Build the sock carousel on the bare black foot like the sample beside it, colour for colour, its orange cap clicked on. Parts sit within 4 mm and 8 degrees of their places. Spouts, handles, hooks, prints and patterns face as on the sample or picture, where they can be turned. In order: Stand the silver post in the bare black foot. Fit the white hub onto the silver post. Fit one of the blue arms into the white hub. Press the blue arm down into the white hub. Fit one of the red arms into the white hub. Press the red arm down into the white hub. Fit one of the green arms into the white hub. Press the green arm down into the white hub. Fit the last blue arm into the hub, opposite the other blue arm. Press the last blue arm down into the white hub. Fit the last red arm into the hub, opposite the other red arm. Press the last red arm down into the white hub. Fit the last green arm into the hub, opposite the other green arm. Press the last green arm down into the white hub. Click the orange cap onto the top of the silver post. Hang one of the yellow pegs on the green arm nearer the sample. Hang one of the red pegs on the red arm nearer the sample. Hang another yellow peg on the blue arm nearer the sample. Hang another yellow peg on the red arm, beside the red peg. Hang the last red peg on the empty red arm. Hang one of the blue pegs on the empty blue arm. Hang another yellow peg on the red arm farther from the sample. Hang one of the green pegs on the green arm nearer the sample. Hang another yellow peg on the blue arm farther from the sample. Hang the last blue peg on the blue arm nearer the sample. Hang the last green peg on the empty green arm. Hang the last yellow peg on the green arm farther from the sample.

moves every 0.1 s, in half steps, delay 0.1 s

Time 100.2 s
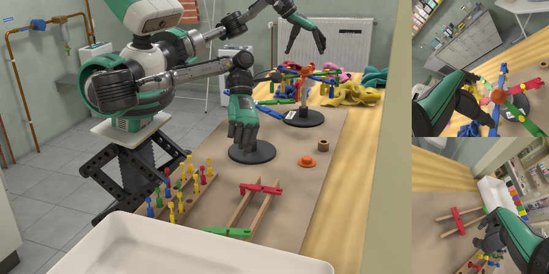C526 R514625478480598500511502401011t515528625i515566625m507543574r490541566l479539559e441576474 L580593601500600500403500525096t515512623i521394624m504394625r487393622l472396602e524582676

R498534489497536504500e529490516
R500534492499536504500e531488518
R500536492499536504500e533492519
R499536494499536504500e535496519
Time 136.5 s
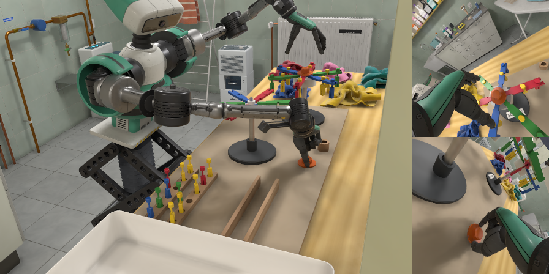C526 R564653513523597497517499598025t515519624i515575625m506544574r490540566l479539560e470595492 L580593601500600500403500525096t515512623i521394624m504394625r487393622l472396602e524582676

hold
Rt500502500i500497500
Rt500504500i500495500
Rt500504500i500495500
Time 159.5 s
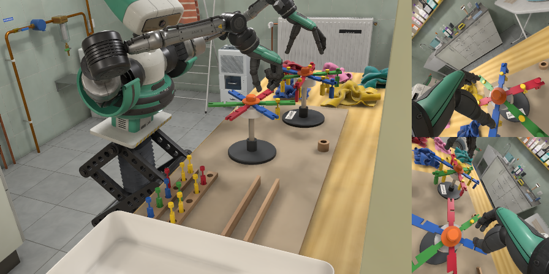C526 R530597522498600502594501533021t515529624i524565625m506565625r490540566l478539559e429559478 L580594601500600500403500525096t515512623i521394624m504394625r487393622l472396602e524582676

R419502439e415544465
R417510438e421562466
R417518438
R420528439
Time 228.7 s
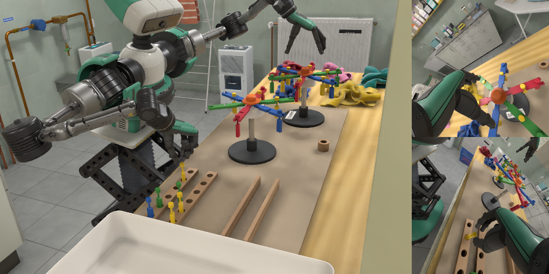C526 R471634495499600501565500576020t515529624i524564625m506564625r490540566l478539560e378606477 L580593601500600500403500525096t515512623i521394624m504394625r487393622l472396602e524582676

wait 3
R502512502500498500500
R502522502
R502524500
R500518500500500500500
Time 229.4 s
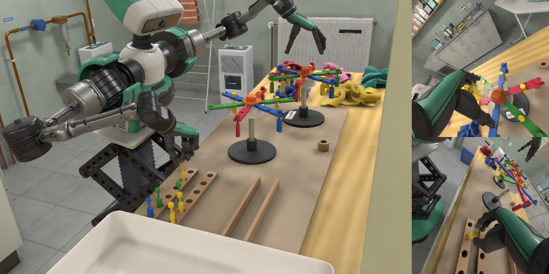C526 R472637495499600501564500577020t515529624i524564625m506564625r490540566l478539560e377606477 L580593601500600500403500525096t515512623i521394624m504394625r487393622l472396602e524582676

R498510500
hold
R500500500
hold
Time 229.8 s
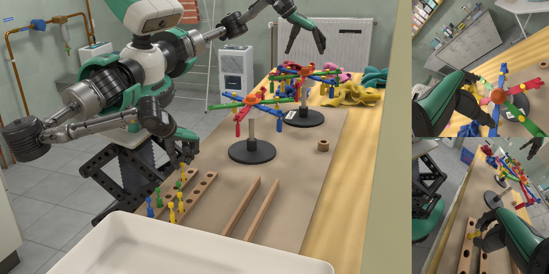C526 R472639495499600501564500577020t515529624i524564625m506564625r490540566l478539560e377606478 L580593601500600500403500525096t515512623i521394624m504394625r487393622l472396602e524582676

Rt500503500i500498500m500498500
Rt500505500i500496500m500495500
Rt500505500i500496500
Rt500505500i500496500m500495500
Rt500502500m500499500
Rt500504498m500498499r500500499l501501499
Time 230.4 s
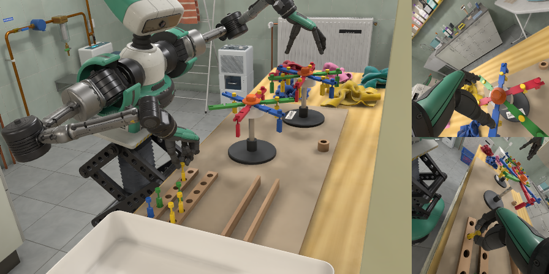C526 R472639495499600501564500577009t515535625i524560625m506559625r490540566l478539560e377606478 L580593601500600500403500525096t515512623i521394624m504394625r487393622l472396602e524582676

Rr500500497l501501498
Rt500504499i499498499m500497499l501500497
Rr500500497l500500497
Rr500501498
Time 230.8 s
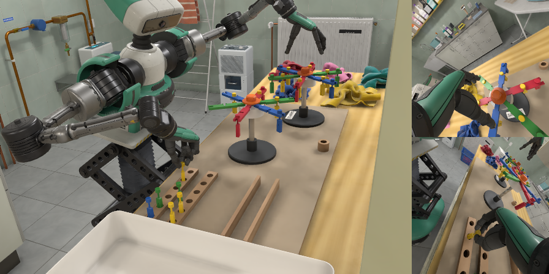C526 R472639495499600501564500577007t515536624i524559625m506558625r490540563l479539557e377606478 L580593601500600500403500525096t515512623i521394624m504394625r487393622l472396602e524582676

Ri500499500r500501498l500501498
R500496500
R500484500
R500470500
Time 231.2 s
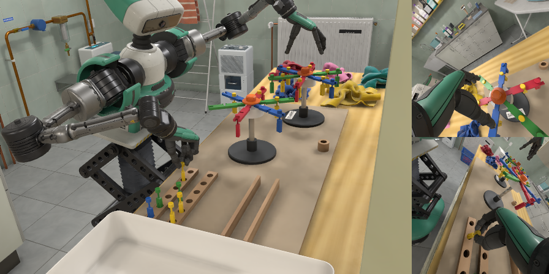C526 R472639495499600501564500577007t515536624i524559625m506558625r490541561l479540555e377605477 L580593601500600500403500525096t515512623i521394624m504394625r487393622l472396602e524582676

R502460502500502500500
R509454508500506500500
R525446519500516500500
R545440531500524500500
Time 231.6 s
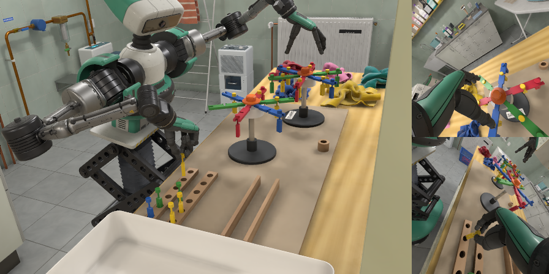C526 R473630496499600500567500574007t515536624i524559625m506558625r490541561l479540555e380602475 L580593601500600500403500525096t515512623i521394624m504394625r487393622l472396602e524582676

R561438543500530500500
R570440549500532500500
R573442552500534500500
R575444552500534498500e570428488
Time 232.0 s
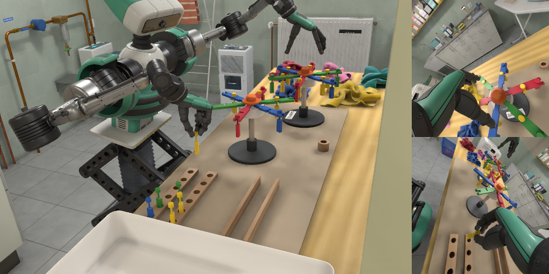C526 R487617505499600500582501557007t515536624i524559625m506558625r490541561l479540555e393591470 L580593601500600500403500525096t515512623i521394624m504394625r487393622l472396602e524582676

R577450552500534498500e573422494
R575456552500532498500e573422502
R564472546500526498500
R550488535500520498500
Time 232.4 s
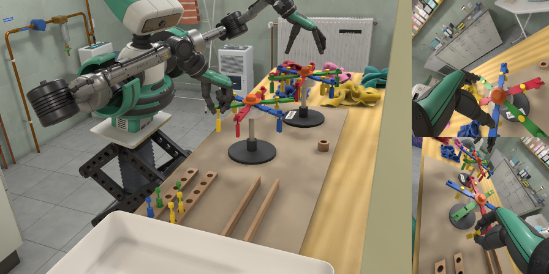C526 R503607517499600500593501536007t515536624i524559625m506558625r490541561l479540555e409574470 L580593601500600500403500525096t515512623i521394624m504394625r487393622l472396602e524582676

R529508520500514498500
R511518508
R500514500
hold
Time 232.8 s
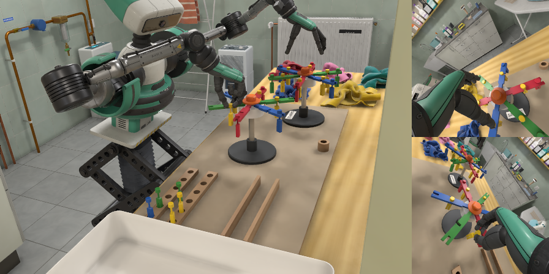C526 R508609521499600501596500529007t515536624i524559625m506558625r490541561l479540555e413572471 L580594601500600500403500525096t515512623i521394624m504394625r487393622l472396602e524582676

hold
R500500500
hold
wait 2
R511500494498494500500
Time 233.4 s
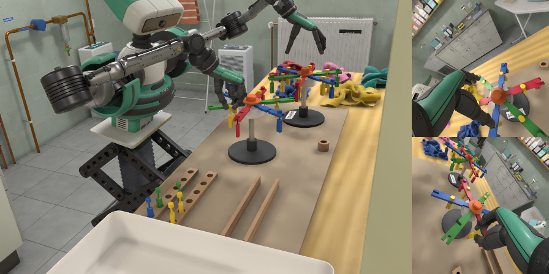C526 R508609520500600501596500529007t515536624i524559625m506558625r490541561l479540555e412573470 L580593601500600500403500525096t515512623i521394624m504394625r487393622l472396602e524582676

R523500488498488498500
R525502487498486498500
R523502488498490498500
R520500492
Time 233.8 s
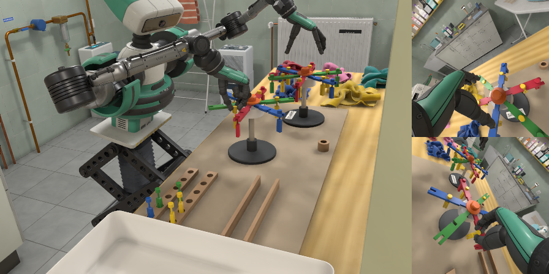C526 R513609518501600499593499536007t515536624i524559625m506558625r490541561l479540555e416573470 L580594601500600500403500525096t515512623i521394624m504394625r487393622l472396602e524582676

R518500493
R513504495
R509506496
hold
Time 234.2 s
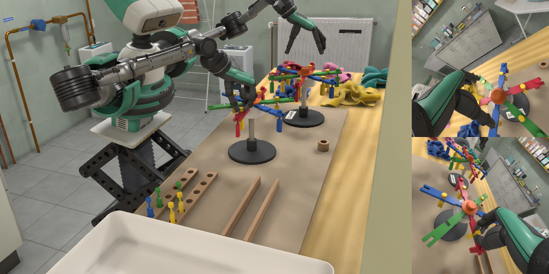C526 R516610517501600499593499537007t515536624i524559625m506558625r490541561l479540555e418572471 L580593601500600500403500525096t515512623i521394624m504394625r487393622l472396602e524582676

hold
hold
R500500500
R500500500
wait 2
Rt500502500i500499500m500499500
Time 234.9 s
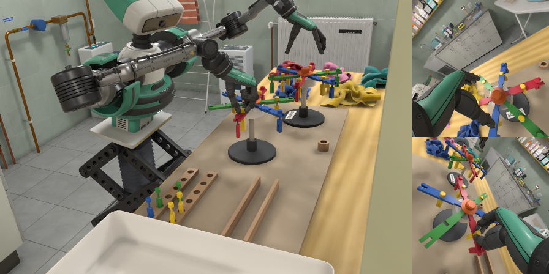C526 R517610516502600499593499537007t515536624i524559625m506558625r490541561l479540555e418573471 L580593601500600500403500525096t515512623i521394624m504394625r487393622l472396602e524582676

Rt501500500i500499500m500499500
Rt500499500i500501500m500501500
Rt500498500i500502500m500502500
Rt500498500i500503500m500503500
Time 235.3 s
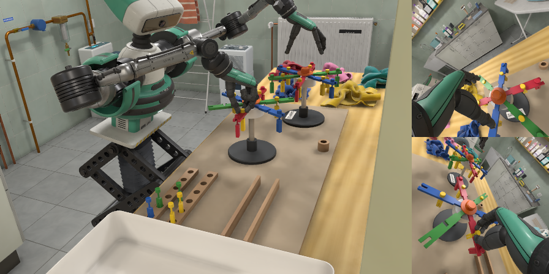C526 R517610516502600499593499537010t515535625i524560625m506560625r490541561l479540555e418573471 L580593601500600500403500525096t515512623i521394624m504394625r487393622l472396602e524582676

Rt500497500i500503500m500503500
Rt500495500i500504500m500504500r500500502l500500502
Rr500499503l500499503
Rr500499503
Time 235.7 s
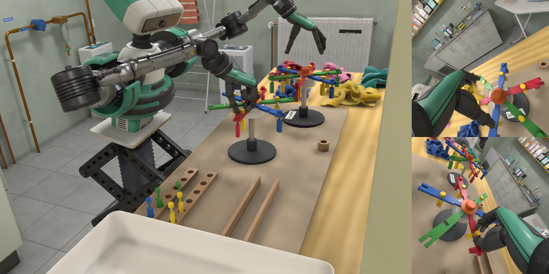C526 R517610516502600499593499537019t515530625i524564625m506564625r490541563l478540557e418573471 L580593601500600500403500525096t515512623i521394624m504394625r487393622l472396602e524582676

Rm500501500r500500502l501499502
R500490500r500500502e499490504
R500472500r500500502l500500501
R491462494l500500501
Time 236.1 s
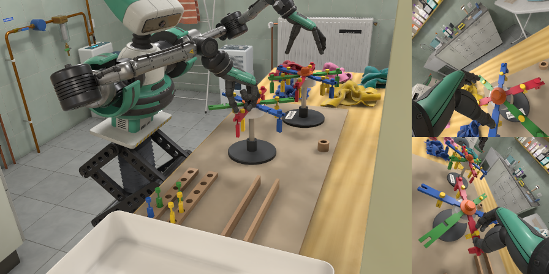C526 R517608516502600499593499537020t515529624i524565625m506565625r490540565l479539559e418571471 L580594601500600500403500525096t515512623i521394624m504394625r487393622l472396602e524582676

R477458481500504500500
R457468463502508500500
R436486444502508500500
R424506434500510502500
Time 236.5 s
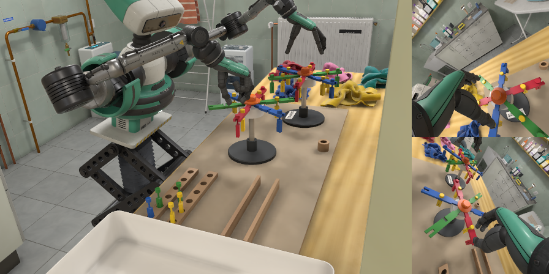C526 R508602509502600500594498533020t515529624i524565625m506565625r490540566l479539559e409575470 L580593601500600500403500525096t515512623i521394624m504394625r487393622l472396602e524582676

R421516429500510502500
R420524431500510502500
R420532431500510502500
R420538431500510502500
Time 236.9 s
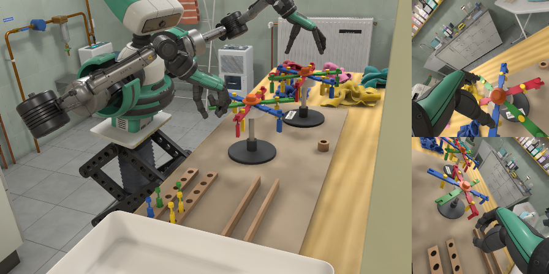C526 R491606494501600500597499525020t515529624i524565625m506565625r490540566l479539559e391591471 L580593601500600500403500525096t515512623i521394624m504394625r487393622l472396602e524582676

R422540431500510502500
R424542434500510502500e440578533
R423546436500510502500e447578538
R427550436500510502500e450570543
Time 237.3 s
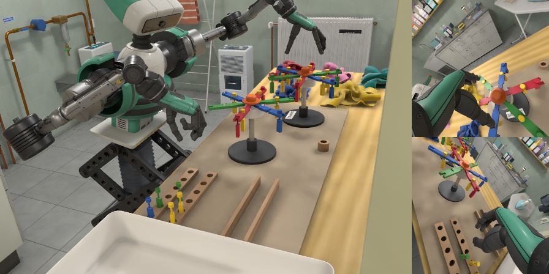C526 R474615479501600500598499518020t515529624i524565625m506565625r490540566l479539559e377608478 L580593601500600500403500525096t515512623i521394624m504394625r487393622l472396602e524582676

R427554436500510502500e454560548
R434558442500510502500e458552549
R445560450500510502500e467542544
R462554466500508502500e479532534
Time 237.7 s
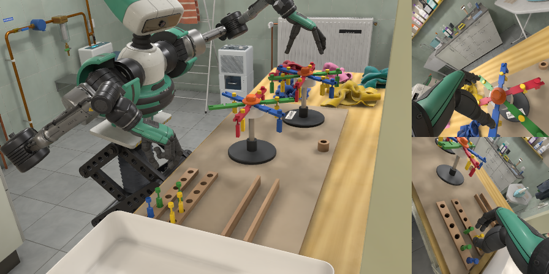C526 R460628467501600500599499510020t515529624i524565625m506565625r490540566l479539559e368620488 L580593601500600500403500525096t515512623i521394624m504394625r487393622l472396602e524582676

R483544484
R495528495
hold
hold
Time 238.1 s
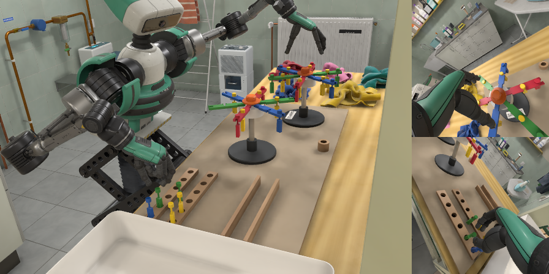C526 R457634465500600500600500508020t515529624i524565625m506565625r490540566l479539559e366622492 L580593601500600500403500525096t515512623i521394624m504394625r487393622l472396602e524582676

hold
hold
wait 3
R500512502
R502522502
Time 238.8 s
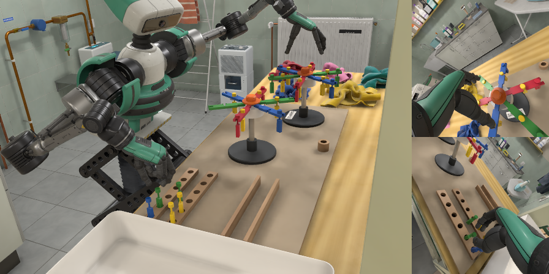C526 R458635465500600500600500509020t515529624i524565625m506565625r490540566l479539559e366623492 L580593601500600500403500525096t515512623i521394624m504394625r487393622l472396602e524582676

R500522502
R500518502
R500512500
hold
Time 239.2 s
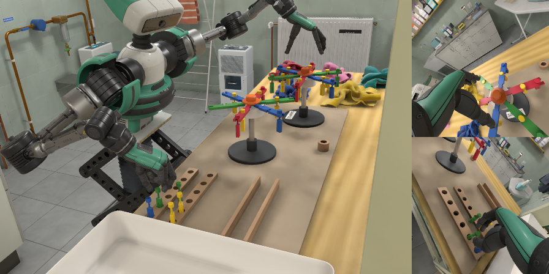C526 R458639465500600500600500509020t515529624i524565625m506565625r490540566l479539559e364623494 L580593601500600500403500525096t515512623i521394624m504394625r487393622l472396602e524582676

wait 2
Rt500505500i500495500m500495500
hold
Rt500505500i500495500m500495500
Rt500502500i500499500m500499500
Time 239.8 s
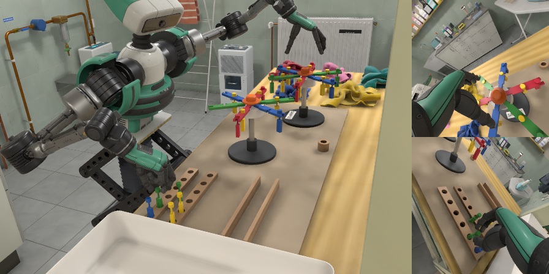C526 R458639465500600500600500508012t515533625i524560625m506560625r490540566l479539559e364623494 L580593601500600500403500525096t515512623i521394624m504394625r487393622l472396602e524582676

Rt500504499i499498499m500498499r500500498l500500499
Rt500501500i500499500m500499500r500501500l501500500
Rt500504498i500498499m500498499r500500499l500500499
Rt500504499i500498500m500498499r500500498l500501498
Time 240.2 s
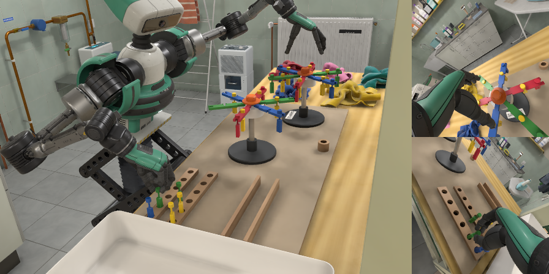C526 R458639465500600500600500509009t515535624i524559625m506559625r490540565l479539559e364623494 L580593601500600500403500525096t515512623i521394624m504394625r487393622l472396602e524582676

Rr500500497
Rr500500497l501500498
Rr500501498l501500498
Ri500498499m500498499r500501498
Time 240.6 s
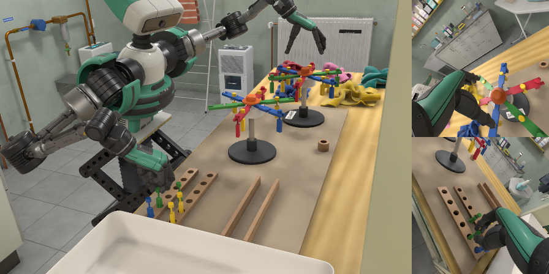C526 R458639465500600500600500509007t516536624i524558625m506559625r490540562l479540557e364623494 L580593601500600500403500525096t515512623i521394624m504394625r487393622l472396602e524582676

hold
R500490500
R500476500
R500462500e511494486
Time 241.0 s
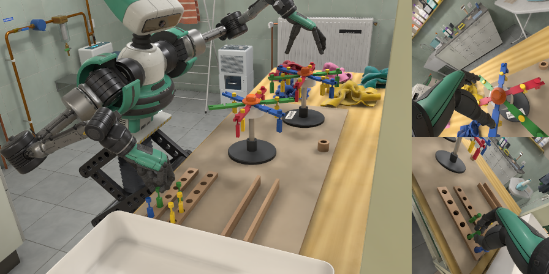C526 R458638465500600500600500509007t515536624i524558625m507559625r490541561l479540555e365622493 L580593601500600500403500525096t515512623i521394624m504394625r487393622l472396602e524582676

R502452500e516492481
R515442499500496500500e525478466
R534430495500494500500
R555422493502492502500
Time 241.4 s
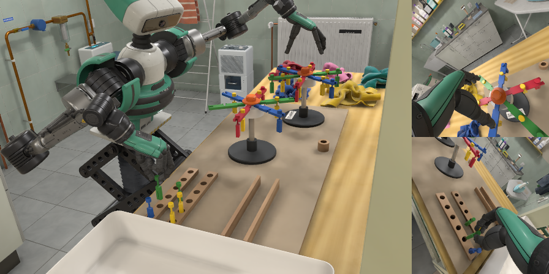C526 R460627465500600500599500510007t515536624i524558625m507559625r490541561l479540555e370617486 L580593601500600500403500525096t515512623i521394624m504394625r487393622l472396602e524582676

R569420493502492502500
R576422497500490500500
R580426500498490498500
R583430503498492498500
